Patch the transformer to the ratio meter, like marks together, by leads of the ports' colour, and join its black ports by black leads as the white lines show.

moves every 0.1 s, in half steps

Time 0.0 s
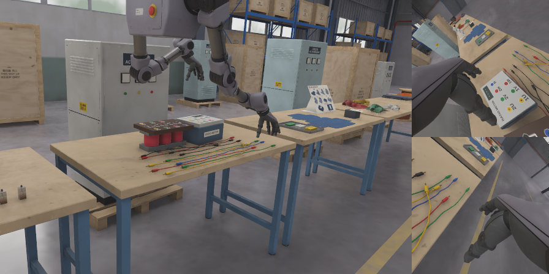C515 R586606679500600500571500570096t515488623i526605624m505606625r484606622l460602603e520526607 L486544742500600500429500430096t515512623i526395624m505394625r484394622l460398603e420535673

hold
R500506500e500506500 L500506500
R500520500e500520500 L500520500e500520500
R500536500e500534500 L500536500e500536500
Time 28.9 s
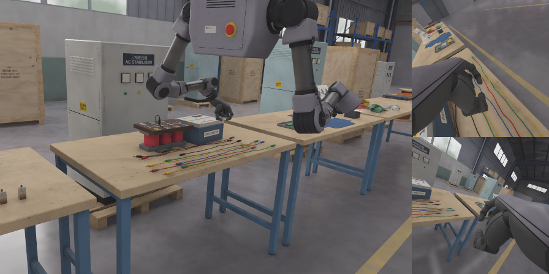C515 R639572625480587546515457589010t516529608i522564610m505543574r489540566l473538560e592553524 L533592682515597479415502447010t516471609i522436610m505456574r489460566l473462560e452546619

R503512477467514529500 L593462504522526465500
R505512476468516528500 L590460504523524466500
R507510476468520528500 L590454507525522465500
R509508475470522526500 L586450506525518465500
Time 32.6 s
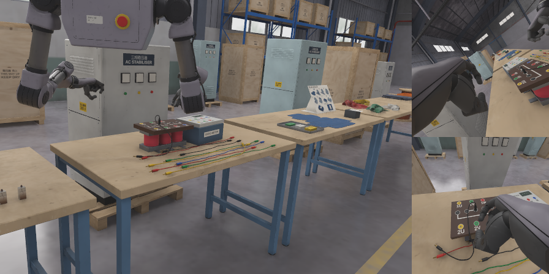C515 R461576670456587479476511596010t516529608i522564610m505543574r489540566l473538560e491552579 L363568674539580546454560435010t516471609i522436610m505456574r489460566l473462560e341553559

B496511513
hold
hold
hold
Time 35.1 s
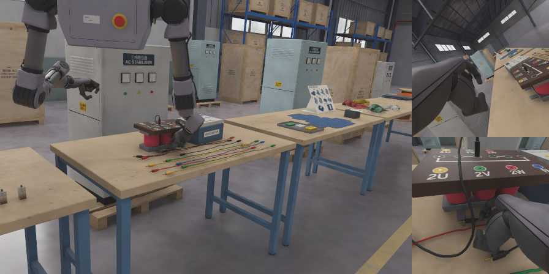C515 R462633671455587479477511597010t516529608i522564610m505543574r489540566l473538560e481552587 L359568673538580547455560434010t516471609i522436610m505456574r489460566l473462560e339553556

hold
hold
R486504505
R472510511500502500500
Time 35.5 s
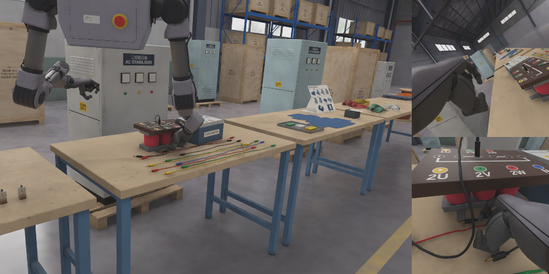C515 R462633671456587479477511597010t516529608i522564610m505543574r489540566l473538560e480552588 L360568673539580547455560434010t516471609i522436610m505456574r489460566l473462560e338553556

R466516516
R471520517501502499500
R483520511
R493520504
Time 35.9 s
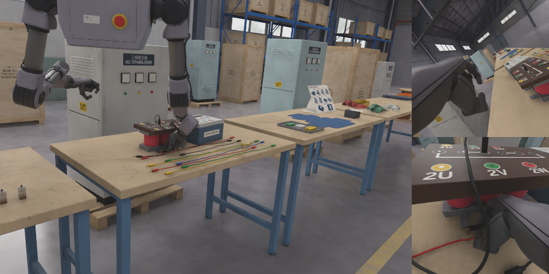C515 R455638674455587480478511597010t516529608i522564610m505543574r489540566l473538560e475550593 L359568673538580547455560434010t516471609i522436610m505456574r489460566l473462560e339553556

R497516503
R497512503
R497506503
Rt499501501
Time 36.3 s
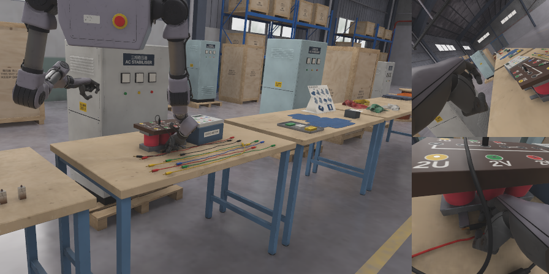C515 R455640675456588480478511597011t517528608i522564610m505543574r489540566l473538560e475549596 L360568673539580547455560434010t516471609i522436610m505456574r489460566l473462560e339553556

R497504500
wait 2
Rt498502501
R494504497
Rt498503501r500501501
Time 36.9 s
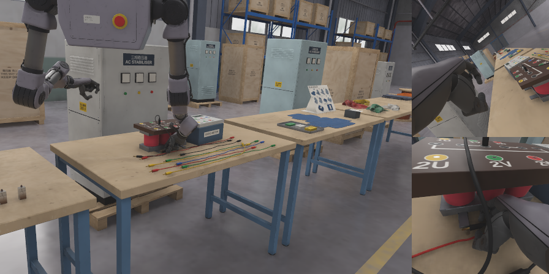C515 R455640675456588480479511597011t516528608i522564610m505543574r489540566l473538560e475549595 L360568673539580547455560434010t516471609i522436610m505456574r489460566l473462560e339553556

R496506496499500501500
R497506497
hold
Rt499500500i500498500
Ri499495500
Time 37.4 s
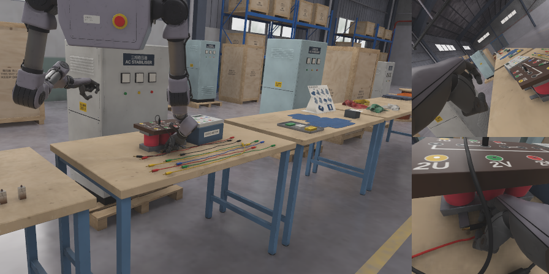C515 R455640675456588480479511597010t516528608i522563610m505543574r489540566l473538560e475549595 L360568673539580547455560434010t516471609i522436610m505456574r489460566l473462560e338553556

Rt500499500
Ri500495500
Ri499495500
Ri499495500
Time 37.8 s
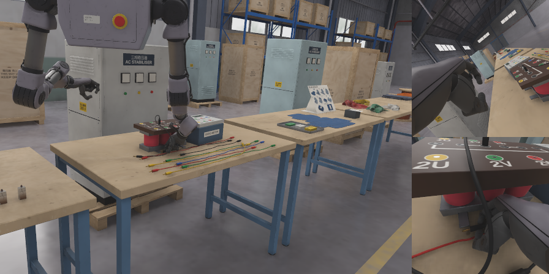C515 R455640675456588480479511597008t516528608i522557610m505543574r489540566l473538560e475550595 L360568673539580547455560434010t516471609i522436610m505456574r489460566l473462560e338553556

Ri499495500
Rt499503500i500498499
Rt500509498i500493495m500500498r500500498l500500498
Rt501515495i499489492m500500497r500500497
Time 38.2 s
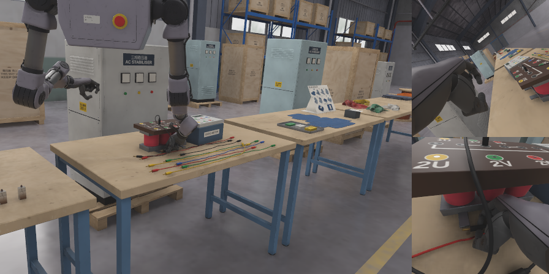C515 R455640675456588480479511597004t516529608i521553608m505544573r489540565l473538559e475550595 L360568673539580547455560434010t516471609i522436610m505456574r489460566l473462560e338553556

R496504499t501516494i499488492m500500497l500500497
R496500499m500500497r500500497
R496494499t501515495i499489494m500500497r500500497l500500498
R497484500m500500497l500500498
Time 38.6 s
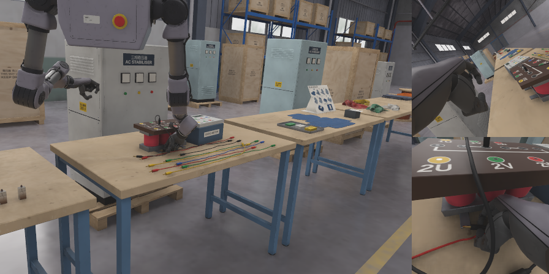C515 R454639675456587480479511597001t515532608i521552609m505544569r489540561l473538556e475550595 L359568673539580547455560434010t516471609i522436610m505456574r489460566l473462560e338553556

R500478500t502514494i499488492m500500497r500500497l500500498
R501486499
Rt503514494m500500497r500501497l500501498
hold
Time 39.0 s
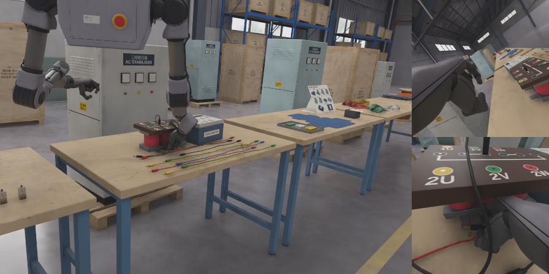C515 R454636675456587480478511597001t514532608i521552609m505544566r488541558l473538554e475551592 L360568673539580547455560434010t516471609i522436610m505456574r489460566l473462560e338553556

Rm500500497l500501498
Rm500501498r500501499l500501498
hold
R503498497
R513494487m500501499r500501499l500501499
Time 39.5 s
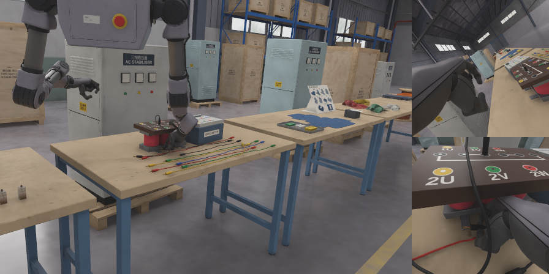C515 R455636674455587480478511597001t514532608i521552609m505545563r488542556l472539552e475551592 L359568673539580547455560434010t516471609i522436610m505456574r489460566l473462560e338553556

R527486476
R540472467
R543456464t503515493i499486491
R533434468507494499500
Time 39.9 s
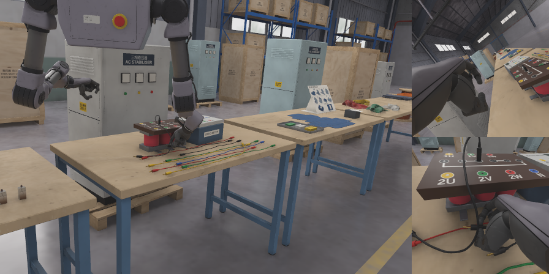C515 R463629667456588480478511597002t514532608i521552609m505545563r488543556l472540551e482553581 L360568673539580547455560434010t516471609i522436610m505456574r489460566l473462560e338553556

R520420481514488495500
R506422494523480492500
R494430503528476489500
R489436508533474488500
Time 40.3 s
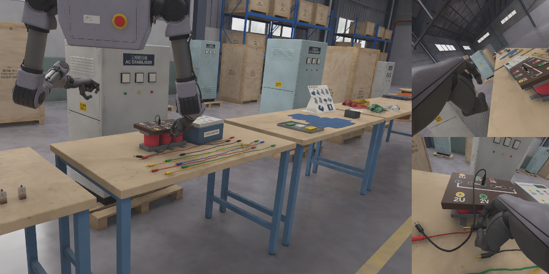C515 R464612667465593491464495593002t514532608i521552609m505545563r488543556l472540551e487553570 L360568673539580547455560434010t516471609i522436610m505456574r489460566l473462560e338553556

R486444511531474489500
R483448514530474488500
R481450515530474488500
R477454517531474489500
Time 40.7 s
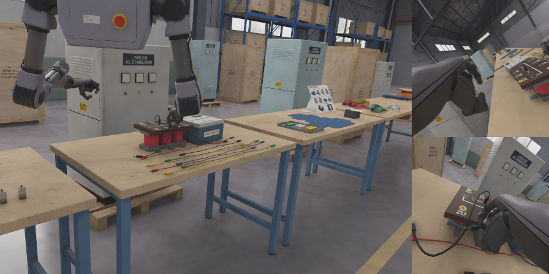C515 R461601670475596507446479581002t514532608i521552609m505545563r488543556l472540551e486554568 L360568673539580547455560434010t516471609i522436610m505456574r489460566l473462560e338553556

R477458519531476489500
R476460521531476489500
R474464519530474488500
R473468521530474488500
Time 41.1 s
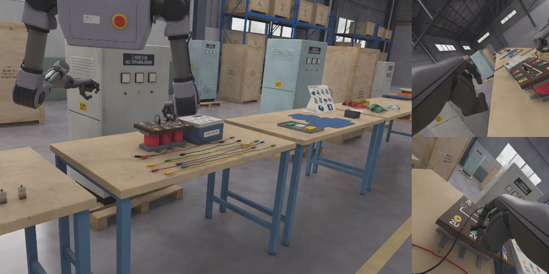C515 R455593675480595526429468563002t514532608i521552609m505545563r488543556l472540551e484554569 L360568673539580547455560434010t516471609i522436610m505456574r489460566l473462560e339553556

R471470522531474489500
R471472522531474489500
R471474525533474488500
R471480525530476488500
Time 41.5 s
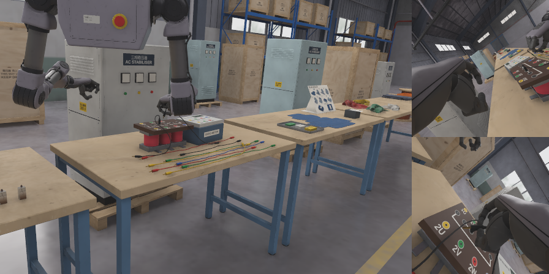C515 R449587681482588544416463540002t514532608i521552609m505545563r488543556l472540551e480554572 L360568673539580547455560434010t516471609i522436610m505456574r489460566l473462560e339553556

R468484525530476488500
R467486526531476489500
R467488526531474489500
R468494525530474488500
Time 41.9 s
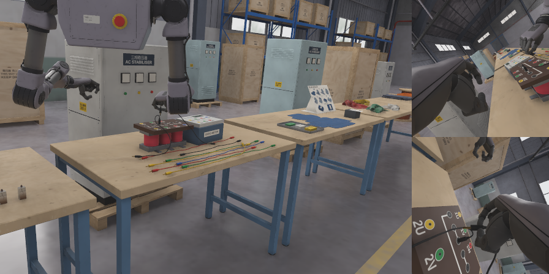C515 R442584687480578560407465514002t514532608i521552609m505545563r488543556l472540551e476554577 L360568673539580547455560434010t516471609i522436610m505456574r489460566l473462560e339553556

R467500526531474486500
R467508526530476488500
R467518526528478489500
R471534525518486493500
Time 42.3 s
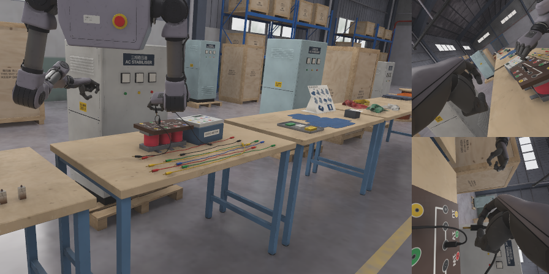C515 R436585693476567570404472493002t514532608i521552609m505545563r488543556l472540551e472553583 L360568673538580547455560434010t516471609i522436610m505456574r489460566l473462560e339553556

R476546521509494497500
R486546511501498499500
R494536506
R500522500
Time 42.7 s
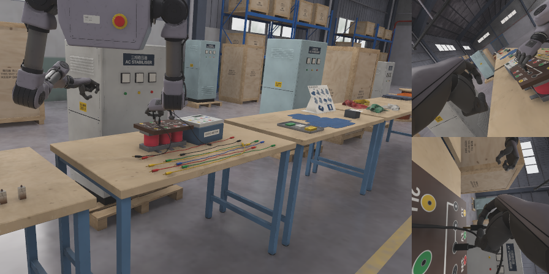C515 R432594696474565572404473490002t514532608i521552609m505545563r488543556l472540551e470552587 L360568673539580547455560434010t516471609i522436610m505456574r489460566l473462560e339553556

hold
R500500500
hold
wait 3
R500480503
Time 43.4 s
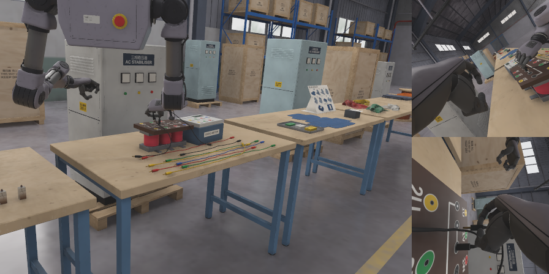C515 R432595696475565572404473490002t514532608i521552609m505545563r488543556l472540551e470552587 L360568673539580547455560434010t516471609i522436610m505456574r489460566l473462560e338553556

R503458509
R508440520500508500500
R518434530500516500500
R530448540500528500500
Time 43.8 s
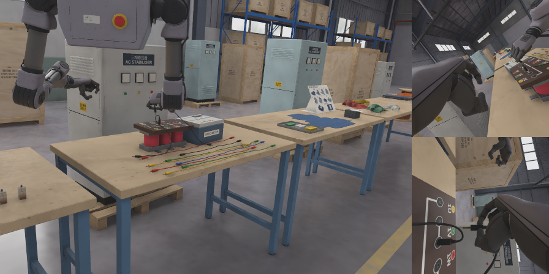C515 R434584700479565573404473496002t514532608i521552609m505545563r488543556l472540551e469552588 L360568673539580547455560434010t516471609i522436610m505456574r489460566l473462560e338553556

R543470547501538499500
R549502545501540499500
R549532542500538500500
R539554529500528500500
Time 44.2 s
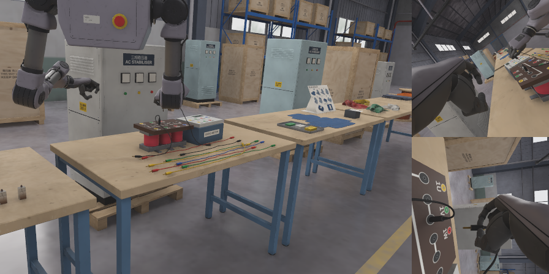C515 R445583710499565576406473522002t514532608i521552609m505545563r488543556l472540551e468552589 L360568673539580547455560434010t516471609i522436610m505456574r489460566l473462560e338553556

R527564516501516499500
R515556504
R510540499
R504524499
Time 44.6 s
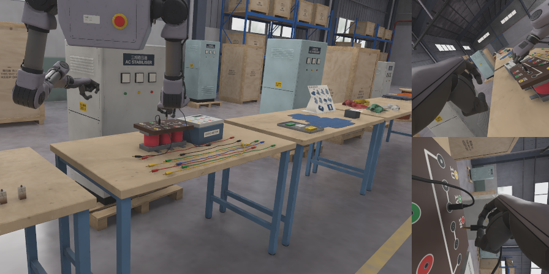C515 R449593712505564576408474528002t514532608i521552609m505545563r488543556l472540551e469551591 L360568673539580547455560434010t516471609i522436610m505456574r489460566l473462560e338553556

hold
hold
hold
hold
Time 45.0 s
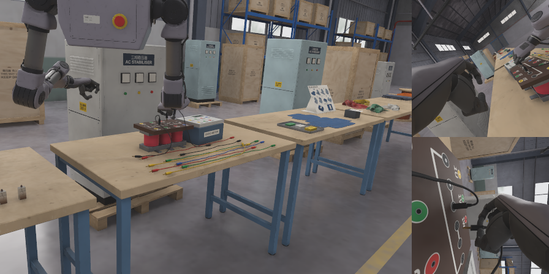C515 R449595712505564576408474528002t514532608i521552609m505545563r488543556l472540551e469551591 L360568673539580547455560434010t516471609i522436610m505456574r489460566l473462560e339553556

hold
hold
hold
R493512501
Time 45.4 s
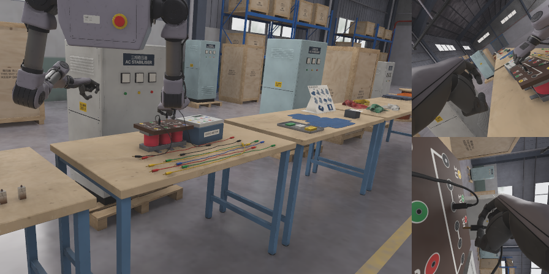C515 R449595712505564576408474528002t514532608i521552609m505545563r488543556l472540551e469551591 L360568673539580547455560434010t516471609i522436610m505456574r489460566l473462560e338553556

R489522503
R491518503
R499508504
R500504506
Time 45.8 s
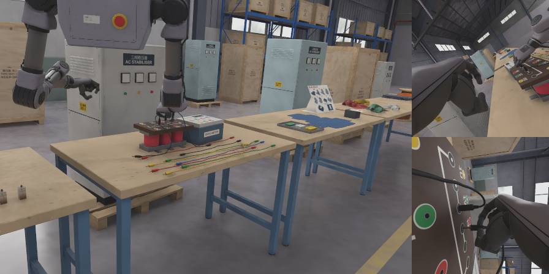C515 R448599712505564576408474528002t514532608i521552609m505545563r488543556l472540551e468551593 L360568673539580547455560434010t516471609i522436610m505456574r489460566l473462560e339553556

R499502504
R500504503
R500504503
R500502500
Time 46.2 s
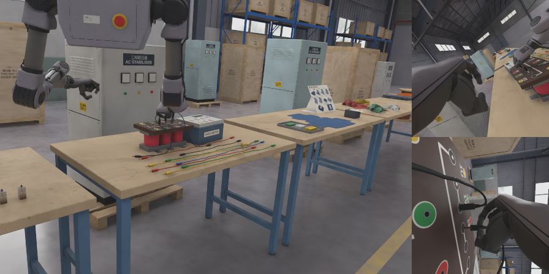C515 R447599713505564576408474528002t514532608i521552609m505545563r488543556l472540551e468550594 L360568673539580547455560434010t516471609i522436610m505456574r489460566l473462560e339553556

R501502496
R503502489
R503500486
R503500489
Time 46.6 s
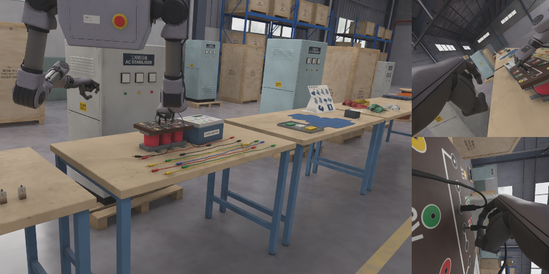C515 R448599712505564576408474528002t513532608i521552609m505545563r488543556l472540551e468551592 L360568673539580547455560434010t516471609i522436610m505456574r489460566l473462560e338553556

hold
hold
hold
hold
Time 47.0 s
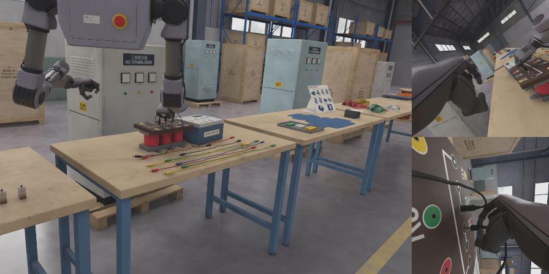C515 R448599711505564576408474528002t513532608i521552609m505545563r488543556l472540551e469551591 L359568673539580547455560434010t516471609i522436610m505456574r489460566l473462560e338553556

hold
hold
R502500493497500500500t505518491i499484488
R504498487494500503500t506519490i499483487
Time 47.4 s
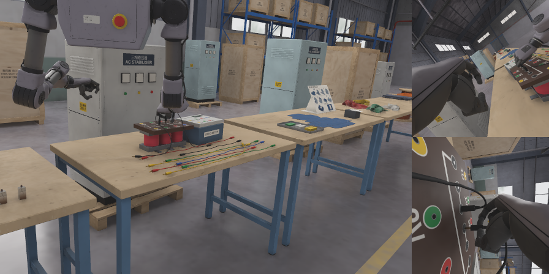C515 R448599711505565576408474528001t513533609i521552609m505545563r488543556l472540551e469551591 L359568673539580547455560434010t516471609i522436610m505456574r489460566l473462560e338553556

R504500487491500503500t505520490i499482488
R503502492489500503500
R500504494486502503500i499481487
R500506497483502505500
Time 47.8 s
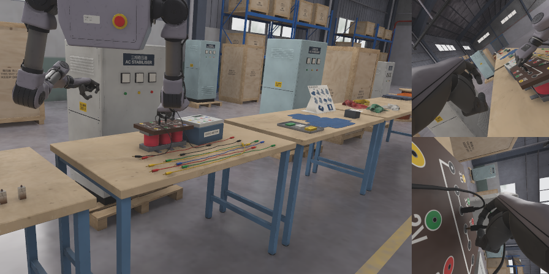C515 R448600709503571570409474531001t512533609i521552611m505545563r488543556l472540551e469551591 L360568673539580547455560434010t516471609i522436610m505456574r489460566l473462560e338553556

R501508499477502508500
R503508500472502508500t506521489i498480485
R503508500469502508500
R501508499466502511500
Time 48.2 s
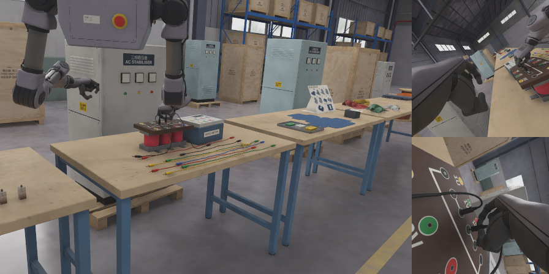C515 R449601709500582557411474537000t511534609i521553611m505545563r488543556l472540551e469549596 L359568673539580547455560434010t516471609i522436610m505456574r489460566l473462560e339553556

R503506497466502511500
R504508496466502511500
R503512492477502505500
R503516489490500501500
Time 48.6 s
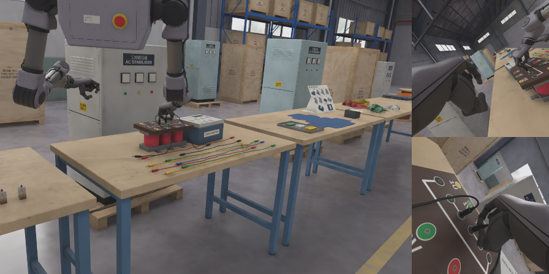C515 R449602709494592539413476543000t509535609i521553612m505545562r488543555l472540551e470546603 L360568673539579547455561434010t516471609i522436610m505456574r489460566l473462560e339553556

R502524487
R503528489
R502534484
R505534482
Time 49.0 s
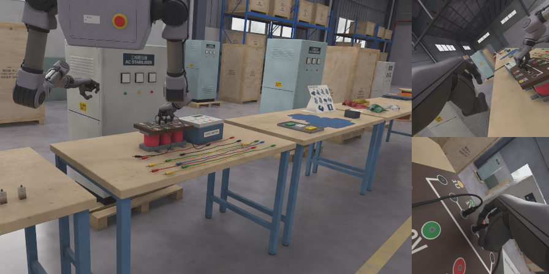C515 R449604708494592539413476543000t509535608i521553612m505546562r488543555l472540551e470546603 L360568673539579547455561434010t516471609i522436610m505456574r489460566l473462560e338553556

R505534482
R505532482
hold
hold
R507532479
